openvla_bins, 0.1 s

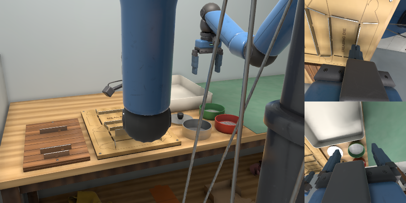R 220 -128 1186, -1 94 35, 95 -10 31, 94. L -56 78 934, -1 94 35, 35 33 -88, 1. Base. Camera 446, 1 -94 -35

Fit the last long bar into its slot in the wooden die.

128 128 128 128 128 128 254 128 128 128 128 128 128 0 128 128 128
